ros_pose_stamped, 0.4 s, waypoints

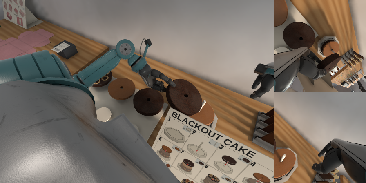R 552 38 1138, 1 0 -100, 94 34 1, 17, tips 15 25 125, 15 70 126, 7 43 75. L 388 241 1085, 37 -93 0, 0 0 100, 8, tips 16 -35 124, 15 -72 125, 7 -45 63. Base. Head 52 52. Camera 78 59 1485, 38 48 -79, 79 -62 0
right_pose: {position: {x: 0.5515, y: 0.0378, z: 1.1382}, orientation: {x: 0.573, y: 0.820, z: 0.004, w: 0.004}}
right_gripper: {position: 0.0168}
right_thumb: {thumb_x: 0.0151, thumb_y: 0.0246, thumb_z: 0.1245}
right_index: {index_x: 0.0151, index_y: 0.0696, index_z: 0.1258}
right_middle: {middle_x: 0.0066, middle_y: 0.0432, middle_z: 0.0746}
left_pose: {position: {x: 0.3884, y: 0.2410, z: 1.0855}, orientation: {x: 0.696, y: 0.134, z: 0.132, w: 0.693}}
left_gripper: {position: 0.0085}
left_thumb: {thumb_x: 0.0158, thumb_y: -0.0347, thumb_z: 0.1242}
left_index: {index_x: 0.0155, index_y: -0.0716, index_z: 0.1251}
left_middle: {middle_x: 0.0067, middle_y: -0.0446, middle_z: 0.0629}
base: {forward: 0.0000, left: 0.0000, turn_left: 0.000}
head: {pan: 0.905, tilt: 0.909}

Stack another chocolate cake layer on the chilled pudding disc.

right_pose: {position: {x: 0.5517, y: 0.0375, z: 1.1379}, orientation: {x: 0.573, y: 0.820, z: 0.004, w: 0.003}}
right_gripper: {position: 0.0169}
right_thumb: {thumb_x: 0.0153, thumb_y: 0.0252, thumb_z: 0.1245}
right_index: {index_x: 0.0150, index_y: 0.0694, index_z: 0.1258}
right_middle: {middle_x: 0.0066, middle_y: 0.0433, middle_z: 0.0748}
left_pose: {position: {x: 0.4964, y: 0.1982, z: 1.0734}, orientation: {x: 0.701, y: 0.037, z: 0.038, w: 0.711}}
left_gripper: {position: 0.0000}
left_thumb: {thumb_x: 0.0159, thumb_y: -0.0413, thumb_z: 0.1223}
left_index: {index_x: 0.0163, index_y: -0.0641, index_z: 0.1239}
left_middle: {middle_x: 0.0067, middle_y: -0.0446, middle_z: 0.0628}
